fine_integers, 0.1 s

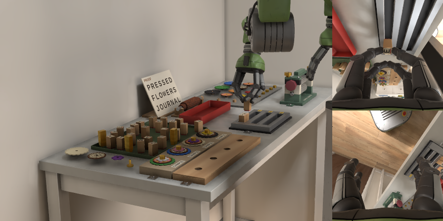R 341 -154 177, 0 0 -100, 34 94 0, 126, tips 18 -74 147, 18 74 147, -18 74 147, -18 -74 147. L 498 73 91, -23 25 -94, -73 -68 0, 15, tips 18 15 147, 18 -16 146, -18 -6 145, -18 6 145. Base. Camera -1139 847 497, 93 -28 -24, -30 -95 -3
34083,-15419,17658,5494,30916,-2,12610,1842,-7383,14668,1842,7364,14674,-1842,7364,14674,-1842,-7364,14673,49764,7279,9091,-27201,11866,4714,1503,1841,1494,14655,1842,-1609,14643,-1842,-566,14505,-1842,565,14505,0,0,0

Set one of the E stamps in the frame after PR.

34067,-15410,17662,5494,30916,-14,12610,1842,-7381,14669,1842,7362,14674,-1842,7362,14675,-1842,-7362,14675,49723,7286,8860,-27204,11868,4711,45,1840,632,14321,1842,-185,14090,-1842,440,14003,-1842,-441,14003,-8,-8,1
